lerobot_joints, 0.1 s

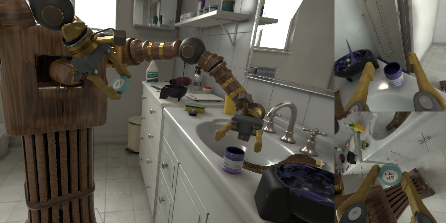R joints 97 22 98 97 121 59 -139, 409 88 193, -18 70 -69, 42 -58 -70, 53. L joints 105 28 -10 56 84 -90 46, 611 332 81, 42 -90 -13, -90 -43 0, 84. Torso joints 331. Camera 922 -125 285, -78 56 -27, 56 82 9
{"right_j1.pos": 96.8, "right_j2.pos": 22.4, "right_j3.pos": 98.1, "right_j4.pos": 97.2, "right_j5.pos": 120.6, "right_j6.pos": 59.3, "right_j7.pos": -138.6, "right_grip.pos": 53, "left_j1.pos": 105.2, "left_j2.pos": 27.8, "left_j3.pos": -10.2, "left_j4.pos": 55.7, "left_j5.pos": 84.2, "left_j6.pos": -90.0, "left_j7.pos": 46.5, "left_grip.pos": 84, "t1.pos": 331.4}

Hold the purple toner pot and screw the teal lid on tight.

{"right_j1.pos": 96.7, "right_j2.pos": 22.4, "right_j3.pos": 98.2, "right_j4.pos": 97.2, "right_j5.pos": 120.5, "right_j6.pos": 59.3, "right_j7.pos": -138.7, "right_grip.pos": 44, "left_j1.pos": 100.7, "left_j2.pos": 27.3, "left_j3.pos": -8.6, "left_j4.pos": 51.8, "left_j5.pos": 84.6, "left_j6.pos": -89.6, "left_j7.pos": 46.3, "left_grip.pos": 84, "t1.pos": 331.4}
